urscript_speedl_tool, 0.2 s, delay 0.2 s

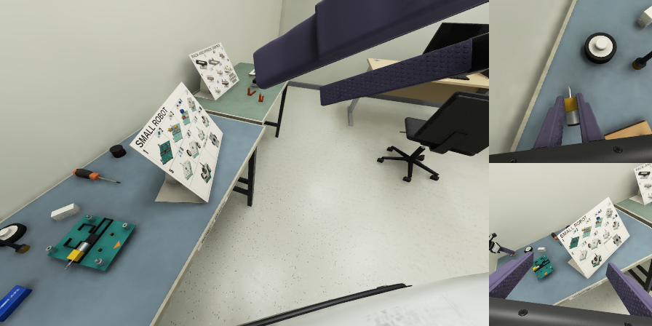R 66 61 169, -73 50 47, 67 40 62, 128. L -782 476 78, -4 90 43, 100 0 9, 21. Base. Camera 1369, 0 72 70, 100 0 0

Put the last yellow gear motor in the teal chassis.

speedl(in_tool([0.000, 0.000, 0.000, 0.00, 0.00, 0.00]), a=5) # right
rq_move(0) # right
speedl(in_tool([0.204, 0.154, -0.018, -0.07, 0.00, 0.16]), a=5) # left
rq_move(255) # left
set_base([0.000, 0.000, 0.00])
